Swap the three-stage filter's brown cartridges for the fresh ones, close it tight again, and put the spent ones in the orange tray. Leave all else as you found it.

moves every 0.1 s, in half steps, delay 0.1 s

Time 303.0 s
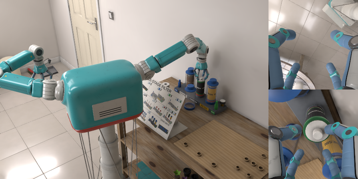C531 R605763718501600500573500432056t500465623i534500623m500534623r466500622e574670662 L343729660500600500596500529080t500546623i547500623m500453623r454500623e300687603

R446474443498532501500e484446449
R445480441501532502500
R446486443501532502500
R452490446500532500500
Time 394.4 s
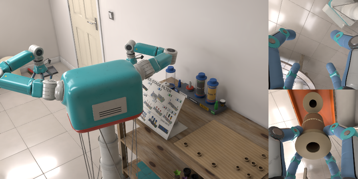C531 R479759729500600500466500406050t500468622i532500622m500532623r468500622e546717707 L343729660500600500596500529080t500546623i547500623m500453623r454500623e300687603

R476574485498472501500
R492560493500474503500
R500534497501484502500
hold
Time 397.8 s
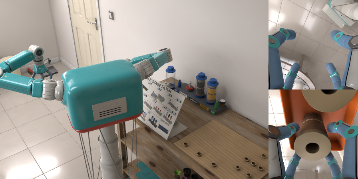C531 R474789726500600500487500401066t500460623i540500623m500540623r460500623e541714710 L343729660500600500596500529080t500546623i547500623m500453623r454500623e300687603

R502484499
R502468499e500478503
R502450499
R505440504
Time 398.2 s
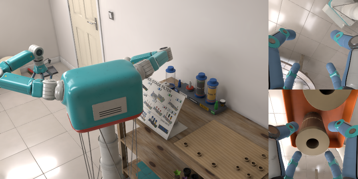C531 R475784726500600500487500401069t500459623i542500623m500542623r458500623e542710710 L343729660500600500596500529080t500546623i547500623m500453623r454500623e300687603

R523448523
R544464544
R562478558
R574488564
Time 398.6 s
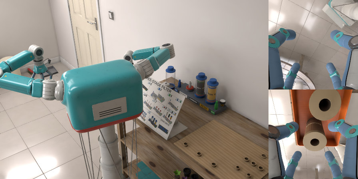C531 R483775735501600500487500401070t500459623i542500623m500542623r458500623e548704707 L343729660500600500596500529080t500546623i547500623m500453623r454500623e300687603

R581492564
R585494556
R591496544
R596496530
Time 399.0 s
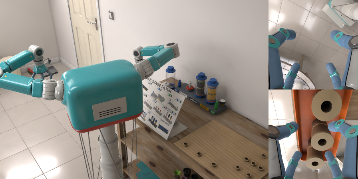C531 R501775748500600500487500401070t500459623i542500623m500542623r458500623e555702702 L343729660500600500596499529080t500546623i547500623m500453623r454500623e300687603

R601496514
R603494497
R601496481
R598498470
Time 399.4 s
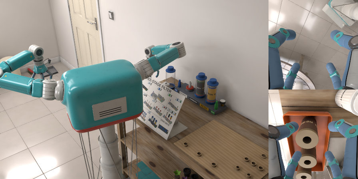C531 R524774748500600500487500401070t500459623i542500623m500542623r458500623e564696693 L343729660500600500596500529080t500546623i547500623m500453623r454500623e300687603

R597500462
R590504459
R571508464
R549510472
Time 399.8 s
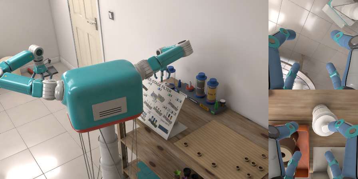C531 R542776740500600500487500401070t500459623i542500623m500542623r458500623e571689682 L343729660500600500596500529080t500546623i547500623m500453623r454500623e300687603

R526506485
hold
hold
R500502500
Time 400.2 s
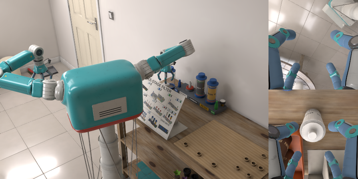C531 R546777738500600500487500401070t500459623i542500623m500542623r458500623e572688680 L343729660500600500596500529080t500546623i547500623m500453623r454500623e300687603

R500522500
R500544500
R500550500
R500542500t500504500i496500500m500496500r504500500
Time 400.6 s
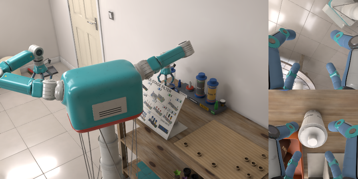C531 R546785738500600500487500401070t500459623i542500623m500542623r458500623e571693683 L343729660500600500596500529080t500546623i547500623m500453623r454500623e300687603

R502530499t500511500i489500500m500489500r511500500
R500518497t500509499i487500498m500487498r513500498
R500508497t500502500i498500500m500498500r502500500
Rt500502500i497500500m500497500r503500500
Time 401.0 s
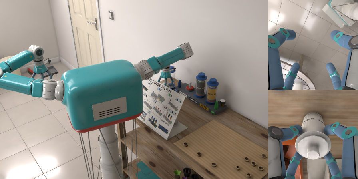C531 R546790738500600500487500401055t500466623i534500622m500534622r466500622e571695684 L343729660500600500596500529080t500546623i547500623m500453623r454500623e300687603

Rt500517495i477500493m500477493r523500493
Rt500530487i461500480m500460480r540500480
Rt500534481i455500471m500455471r545500471
Rt500531484i459500475m500458475r542500475
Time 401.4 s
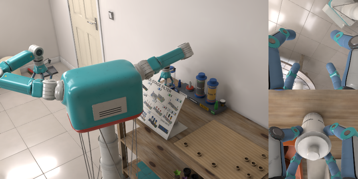C531 R546790738500600500487500401050t500469622i532500622m500532622r468500622e571695684 L343729660500600500596500529080t500546623i547500623m500453623r454500623e300687603

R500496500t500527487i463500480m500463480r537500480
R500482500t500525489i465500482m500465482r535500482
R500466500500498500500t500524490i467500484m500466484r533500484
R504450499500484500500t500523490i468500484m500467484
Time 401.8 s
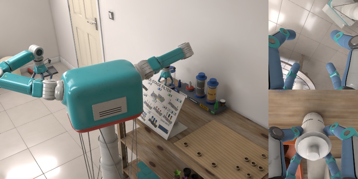C531 R546787738501600500487500401050t500469622i532500622m500532622r468500622e571694683 L343729660500600500596500529080t500546623i547500623m500453623r454500623e300687603

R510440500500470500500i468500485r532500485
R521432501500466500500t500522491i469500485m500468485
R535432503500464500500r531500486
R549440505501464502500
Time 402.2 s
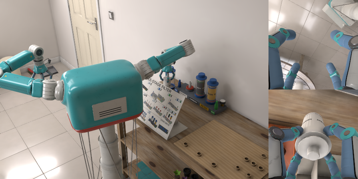C531 R550773739501600500512500401050t500469622i531500622m500532622r468500622e572687678 L343729660500600500596500529080t500546623i547500623m500453623r454500623e300687603

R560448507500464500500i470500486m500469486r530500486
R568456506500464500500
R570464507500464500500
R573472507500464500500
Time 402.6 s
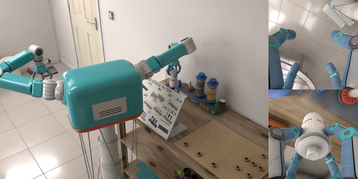C531 R564764741500600500538500407050t500469622i531500622m500532622r468500622e573682674 L343729660500600500596500529080t500546623i547500623m500453623r454500623e300687603

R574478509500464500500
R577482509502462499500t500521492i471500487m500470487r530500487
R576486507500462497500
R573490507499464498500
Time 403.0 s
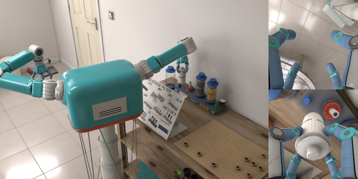C531 R581761743500600500562500421050t500469622i531500622m500532622r468500622e573683675 L343729660500600500596500529080t500546623i547500623m500453623r454500623e300687603

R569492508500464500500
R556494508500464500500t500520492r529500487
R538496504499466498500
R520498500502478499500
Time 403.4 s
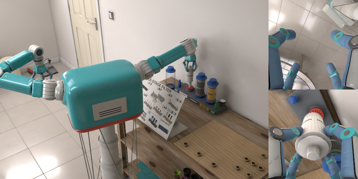C531 R593760745500600500580500440050t500469622i531500622m500532622r468500622e573687678 L343729660500600500596500529080t500546623i547500623m500453623r454500623e300687603

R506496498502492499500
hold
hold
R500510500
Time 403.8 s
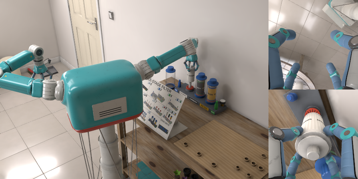C531 R594760744501600500582500443050t500469622i531500622m500532622r468500622e573687677 L343729660500600500596500529080t500546623i547500623m500453623r454500623e300687603

R497522500
R499524498
R500518497
R500508497
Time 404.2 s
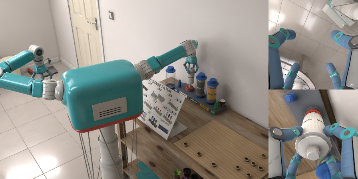C531 R594765744501600500582500443050t500469622i531500622m500532622r468500622e573689678 L343729660500600500596500529080t500546623i547500623m500453623r454500623e300687603

hold
hold
R500522500e497508512
R500546500
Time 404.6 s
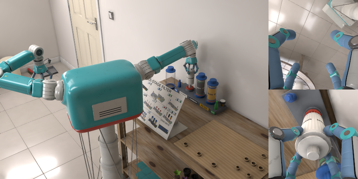C531 R594767744501600500582500443050t500469622i531500622m500532622r468500622e573689679 L343729660500600500596500529080t500546623i547500623m500453623r454500623e300687603

R500546500
R502530499t500516494i477500491m500476491r523500491
R500514497t500505499i492500498m500491498r508500498
R500502497500498500500t500499500i501500500m500501500r499500500
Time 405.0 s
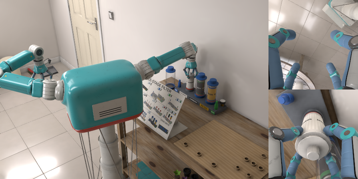C531 R594775744501600500582500443051t500468622i532500622m500532623r468500622e572693681 L343729660500600500596500529080t500546623i547500623m500453623r454500623e300687603

Rt500498500i502500500m500502500r498500500
Rt500497500i503500500m500503500r497500500
Rt500496500i503500500m500504500r496500500
Rt500494500i506500500m500506500r494500500
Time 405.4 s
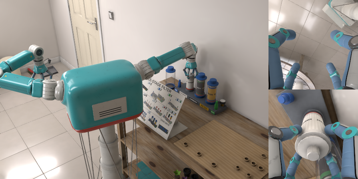C531 R594775744500600500583500444058t500464623i535500623m500536623r464500623e572693681 L343729660500600500596500529080t500546623i547500623m500453623r454500623e300687603

hold
hold
R500486500t500500501i500500501m500500501r500500501
R500474500
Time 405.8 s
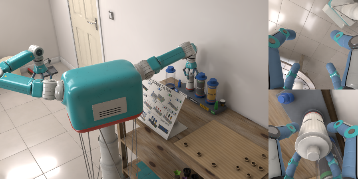C531 R594774744501600500583500444067t500460623i540500623m500540623r460500623e572692681 L343729660500600500596500529080t500546623i547500623m500453623r454500623e300687603

R502462499i499500500m500499500
R497452500500502500500t500503500i497500500m500497500r503500500
R481446512501516502500t500507499i490500498m500490498r510500498
R463448528501530502500t500502500i498500500m500498500r502500500
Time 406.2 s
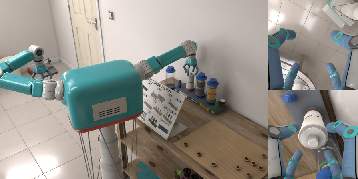C531 R592765746500600501580500440060t500463623i536500623m500536623r464500623e572688679 L343729660500600500596500529080t500546623i547500623m500453623r454500623e300687603

R443460544498536501500
R426472554498536501500
R422480559500536500500
R422486559500536500500
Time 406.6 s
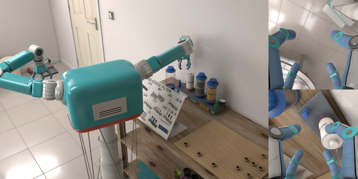C531 R577758757500600500561500420059t500464623i536500623m500536623r464500623e568691686 L343729660500600500596500529080t500546623i547500623m500453623r454500623e300687603

R422490559500538500500
R424492558500538500500
R435496547500536500500
R453498534500534500500
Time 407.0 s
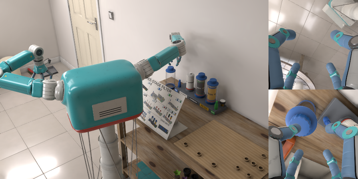C531 R561757769500600500536500407060t500463623i536500623m500536623r464500623e560695697 L343729660500600500596500529080t500546623i547500623m500453623r454500623e300687603

R477498515500522500500
R495496504
hold
hold
